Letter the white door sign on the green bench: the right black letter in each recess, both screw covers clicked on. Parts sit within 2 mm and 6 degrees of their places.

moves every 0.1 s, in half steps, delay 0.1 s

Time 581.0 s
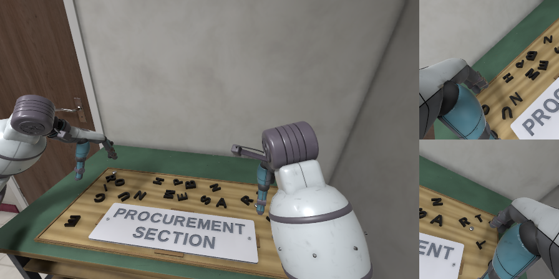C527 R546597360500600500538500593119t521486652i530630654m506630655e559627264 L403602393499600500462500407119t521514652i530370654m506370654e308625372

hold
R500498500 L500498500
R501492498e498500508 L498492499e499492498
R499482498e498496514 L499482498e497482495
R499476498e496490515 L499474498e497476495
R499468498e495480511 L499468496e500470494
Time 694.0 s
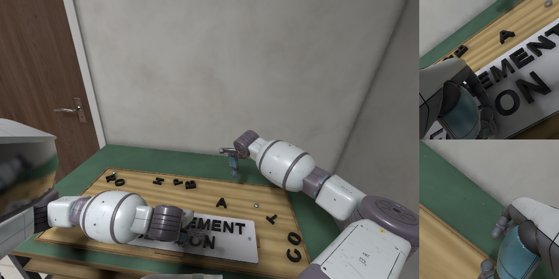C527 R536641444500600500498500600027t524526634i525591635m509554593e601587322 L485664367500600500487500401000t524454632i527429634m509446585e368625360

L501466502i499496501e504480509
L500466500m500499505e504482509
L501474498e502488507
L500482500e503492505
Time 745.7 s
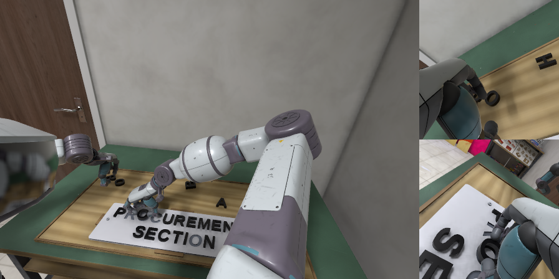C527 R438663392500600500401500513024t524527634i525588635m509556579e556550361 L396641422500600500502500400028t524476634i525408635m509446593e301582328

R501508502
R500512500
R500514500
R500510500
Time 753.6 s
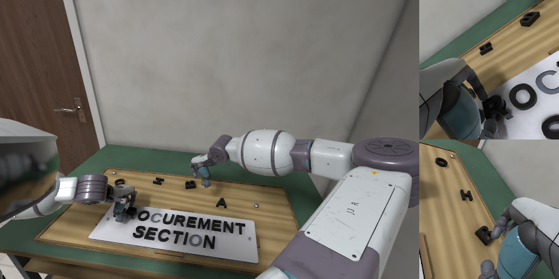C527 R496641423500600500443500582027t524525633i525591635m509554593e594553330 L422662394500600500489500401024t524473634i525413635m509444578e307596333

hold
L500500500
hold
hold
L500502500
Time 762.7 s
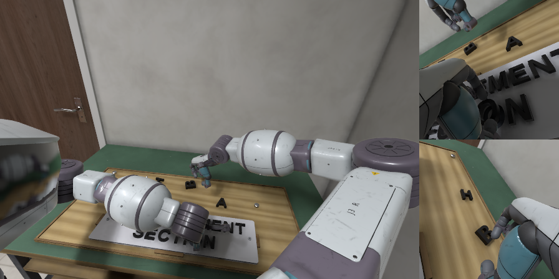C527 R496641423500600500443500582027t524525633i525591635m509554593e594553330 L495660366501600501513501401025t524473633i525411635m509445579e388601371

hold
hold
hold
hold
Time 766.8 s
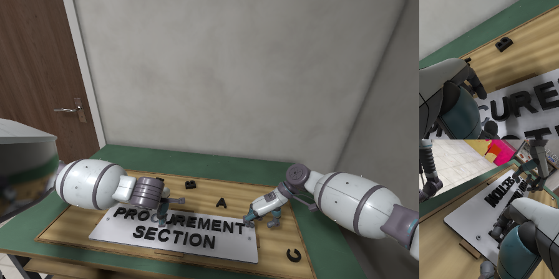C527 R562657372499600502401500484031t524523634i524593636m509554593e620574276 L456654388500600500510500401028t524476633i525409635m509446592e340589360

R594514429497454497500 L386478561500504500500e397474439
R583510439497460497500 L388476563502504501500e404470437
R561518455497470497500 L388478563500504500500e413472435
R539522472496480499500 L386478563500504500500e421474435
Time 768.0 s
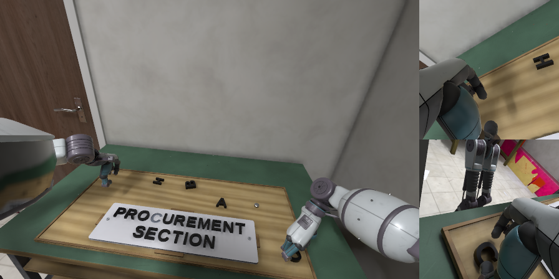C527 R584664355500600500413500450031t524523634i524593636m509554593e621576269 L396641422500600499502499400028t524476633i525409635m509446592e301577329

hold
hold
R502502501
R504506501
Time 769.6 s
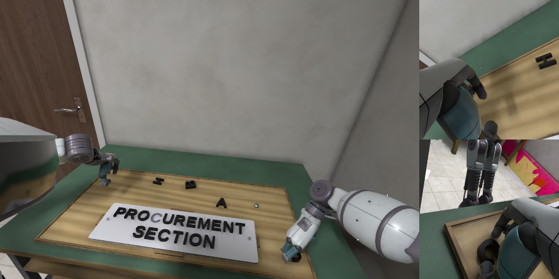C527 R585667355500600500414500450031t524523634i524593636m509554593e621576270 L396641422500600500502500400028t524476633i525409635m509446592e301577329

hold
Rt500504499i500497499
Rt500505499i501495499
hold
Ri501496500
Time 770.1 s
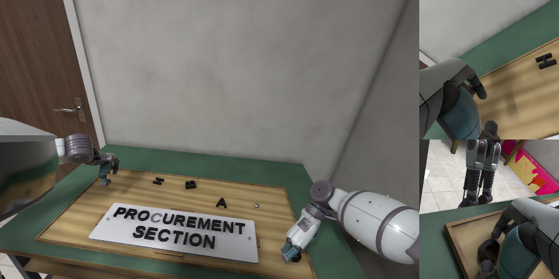C527 R585667355500600500413500450025t524527634i525590635m509554593e621576270 L396641422500600500502500400028t524476633i525409635m509446592e301577329

Rt500501499i500499499
Rt500503499i500497499m500500498
Rt501505498i501495498m500499496
Rt501505499
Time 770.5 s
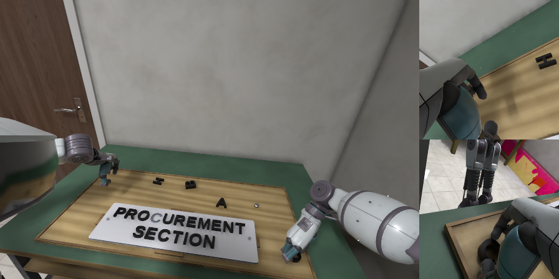C527 R585667355500600500413500450025t524527633i525589635m509554592e621576270 L396641422500600500502500400028t524476633i525409635m509446592e301577329

Rt501506498i501494498m500500496
Rm500500496
Rm500500496
Rm500500496
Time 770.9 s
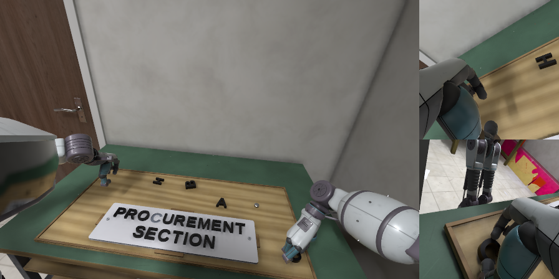C527 R585667355500600500413500450025t524527633i525589635m509554587e621576270 L396641422500600500502500400028t524476633i525409635m509446592e301577329

hold
R500494500m500500496
R500482500
R491472502500504500500
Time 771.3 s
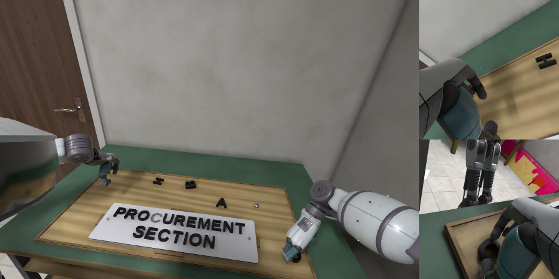C527 R585666355500600500413500450025t525527633i525589635m509554582e621576270 L396641422500600499502500400028t524476633i525409635m509446592e301577329

R474468505500510500500m500501498
R446470513500520500500
R414474523500530500500
R391482531500540500500
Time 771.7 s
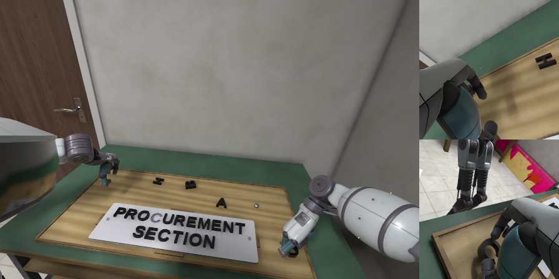C527 R579660357500600500410500457025t525527633i525589635m509555579e621576268 L396641422500600500502500400028t524476633i525409635m509446592e301577329

R380488532500544500500
R378492533499544502500
R378494531501544502500
R378494531501546502500
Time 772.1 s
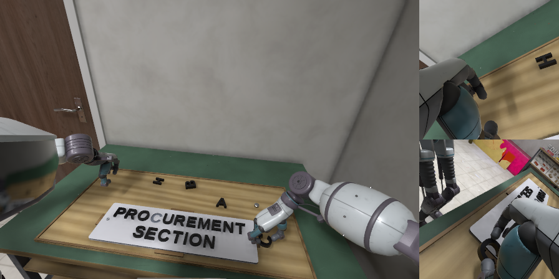C527 R555657363501600499401501485025t525527633i525589635m509555579e620575273 L396641422500600499502499400028t524476633i525409635m509446592e301577329

R376494531503546503500e495486540
R376496533503546503500e489484551
R371496535503546503500
R376500531501544502500
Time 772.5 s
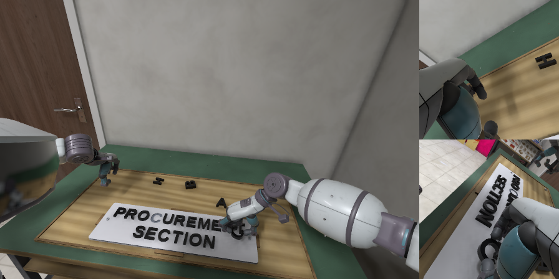C527 R527656371501600499402501522025t525527633i525589635m509555579e618572286 L396641422500600500502500400028t524476633i525409635m509446592e301578329

R389500530501540502500
R396502528503538503500
R398502527504538501500e471502579
R397502526502538501500e465518586
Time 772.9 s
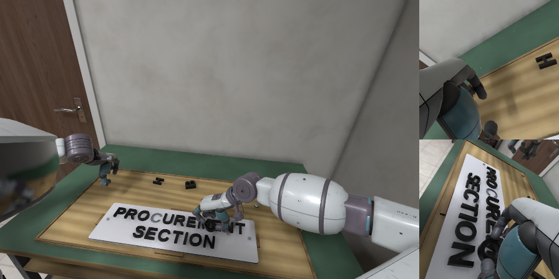C527 R506657377501600499411501546025t525527633i525589635m509555579e614570298 L396641422500600499502499400028t524476633i525409635m509446592e301577329

R394504527502538501500e456526593
R392506529502540501500e445526603
R387506531504542501500e430526613
R380508534504544501500e415532621
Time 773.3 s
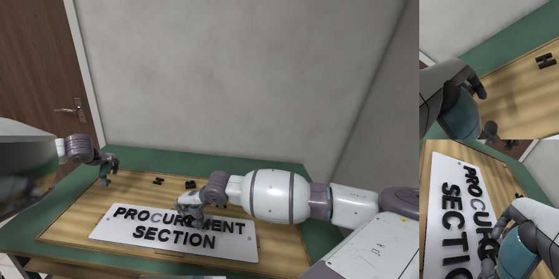C527 R482657383501600498430502572025t525527633i525589635m509555579e601575324 L396641422500600500502500400028t524476633i525409635m509446592e301577329

R382508532502542501500e403534619
R389506530502540501500e397532610
R410510524502532501500e408530586
R437514517504522499500e431526557
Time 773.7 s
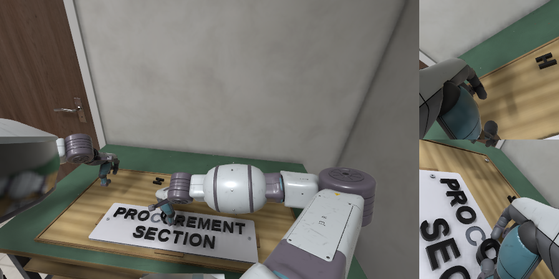C527 R458659389500600498454501589025t525527633i525589635m509555579e581581346 L396641422500600499502499400028t524476633i525409635m509446592e301577329

R466520509502514499500e459522532
R489522503502506501500e482518513
R499518502
hold
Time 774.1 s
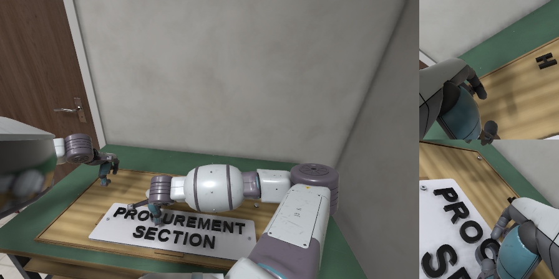C527 R452663391500600499462501592025t525527633i525589635m509555579e575585351 L396642422500600499502499400028t524476633i525409635m509446592e301578329

hold
hold
hold
R500502500
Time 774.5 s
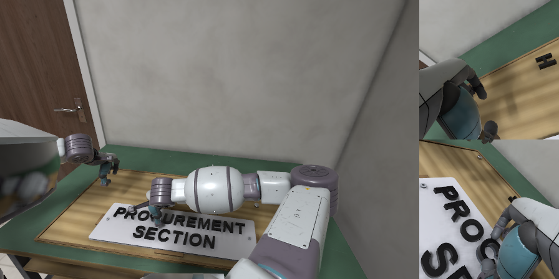C527 R452663391500600500462500592025t525527633i525589635m509555579e575585351 L396641422500600500502500400028t524476633i525409635m509446592e301578329

R500504500
R500508500
R500510500
R500514500
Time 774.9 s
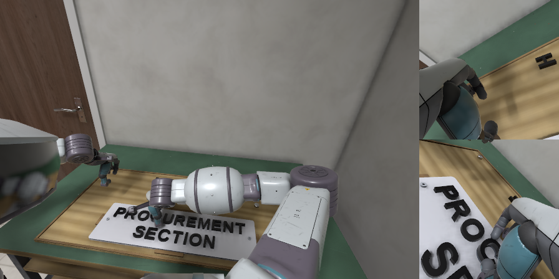C527 R452664391500600500462500592025t525527633i525589635m509555579e575586350 L396641422500600500502500400028t524476633i525409635m509446592e301578329

R500514500
R500510500
hold
hold
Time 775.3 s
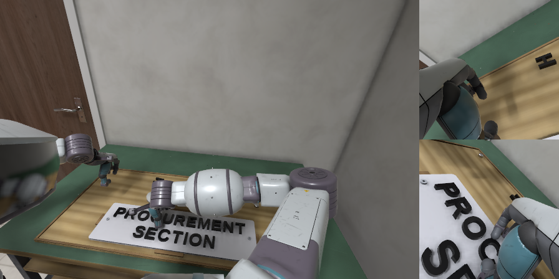C527 R452666391500600500462500592025t525527633i525589635m509555579e575587350 L396641422500600500502500400028t524476633i525409635m509446592e301578329

R500504500t500503499i500497499
R500502500t500500501i500499500
R500500500t500499500i500501500
R500498500
R500488500t500498499i500502500
R504476501t500498500
R518466503500492500500m500499506
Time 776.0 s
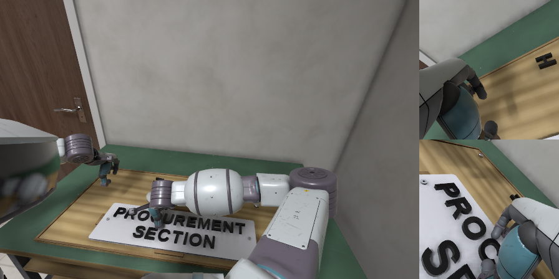C527 R452664391500600500462500592027t524525633i525591635m509555579e576586350 L396641422500600499502500400028t524476633i525409635m509446592e301578329

R540468507500482500500m500500507e543462467
R575476516500466500500m500501509e572454438
R603482524500454500500m500500508e587456415
R612490524500452500500e584458412
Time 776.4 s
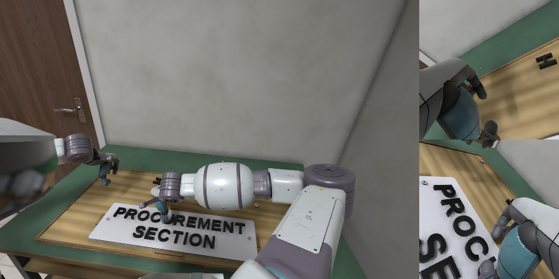C527 R463659393501600500446500584029t524524633i525591635m509555588e589578339 L396641422500600500502500400028t524476633i525409635m509446592e301577329

R604492522499454502500m500500503e564458425
R596496520498456501500m500500502e547458439
R589494522498460499500e538468449
R586494521500462500500e529486456
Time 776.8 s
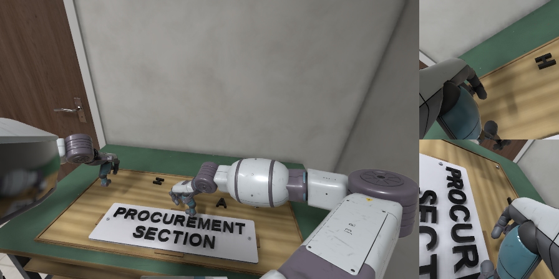C527 R482657397500600500424500564028t524524633i525591635m509554592e598571327 L396641422500600500502500400028t524476633i525409635m509446592e301577329

R586498519500462500500e526514460
R589498522500460500500e523540463
R592500521498460499500e520556466
R600502521498456499500e514548475
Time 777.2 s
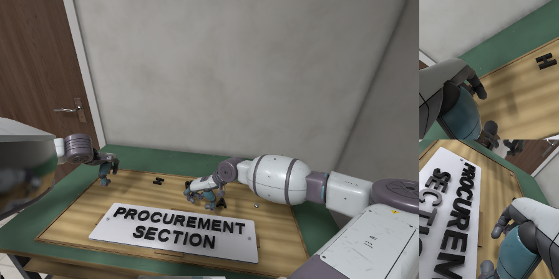C527 R502656402500600501407500537028t524524633i525591634m509554593e606576316 L396641422500600500502500400028t524476633i525409635m509446592e301578329

R614502525498448499500e505528489
R623504528499444498500e497516503
R625508528499442498500e489512518
R627508529499442498500e484508527
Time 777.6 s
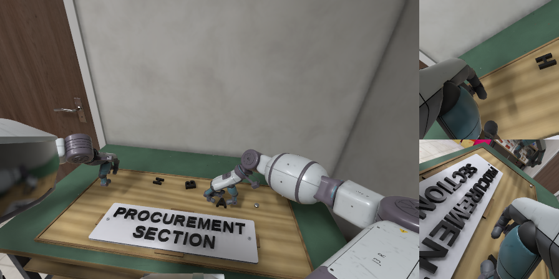C527 R526657407500600501400500501028t524524633i525591634m509554593e606581315 L396641422500600500502500400028t524476633i525409635m509446592e301577329

R627510529499442498500e477506537
R619514527499444496500e473506542
R609514526499450496500e470506545
R588522519497460495500e471508542
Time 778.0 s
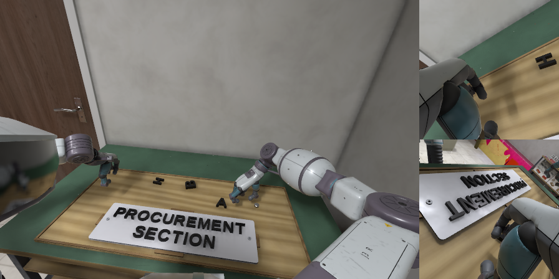C527 R549658412498600501406499465028t524524633i525591634m509554593e603582320 L396641422500600500502500400028t524476633i525409635m509446592e301577329

R561524514499472496500
R533524508499484496500
R514524502
R502516501
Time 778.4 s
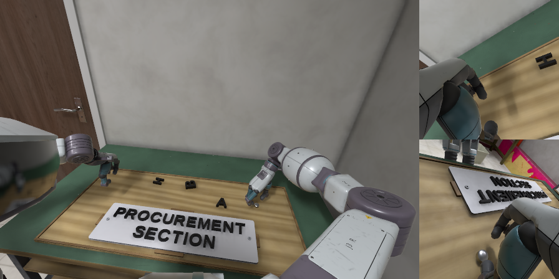C527 R563663415498600501416499445028t524524633i525591634m509554593e598585327 L396641422500600500502500400028t524476633i525409635m509446592e301577329

hold
R500502500
hold
Rt500501500
